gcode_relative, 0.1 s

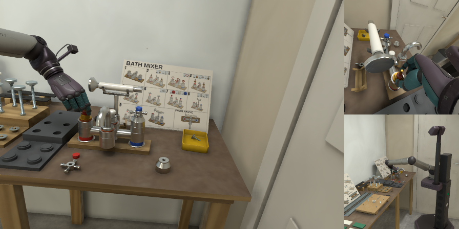R 586 164 130, 33 -17 -93, -39 -92 3, 16, tips 15 25 125, 15 69 125, 6 43 74, -10 40 66, -21 39 59. Base. Camera 35 -284 407, 90 23 -36, 29 -95 12

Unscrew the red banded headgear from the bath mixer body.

G91 G1 X-0.2 Y0.8 Z0.0 A0.1 B0.1 C-5.3 S15.9
